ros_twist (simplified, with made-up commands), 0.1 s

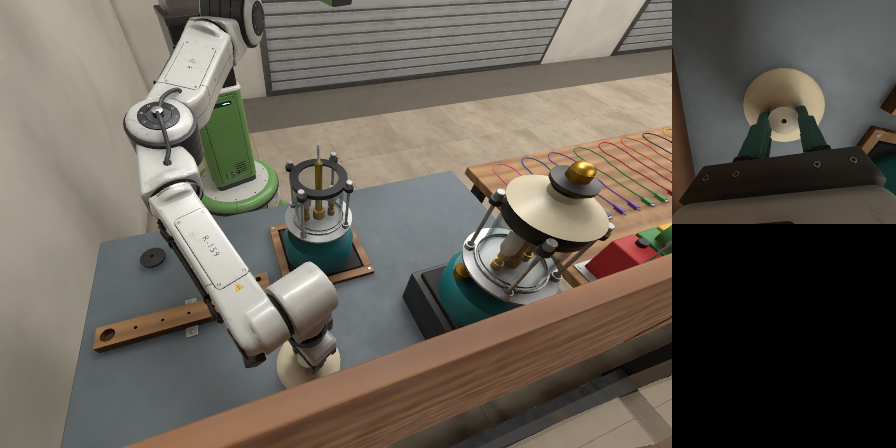R 921 -169 37, 0 0 -100, -98 -17 0, 38. Base. Camera 1107 -257 637, -54 39 -75, 55 83 4

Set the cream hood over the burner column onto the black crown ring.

twist: {linear: {x: -0.016, y: 0.007, z: 0.211}, angular: {x: 0.00, y: 0.00, z: 0.00}}
gripper: {position: 0.033}
cmd_vel: {linear: {x: 0.000, y: 0.000}, angular: {z: 0.00}}
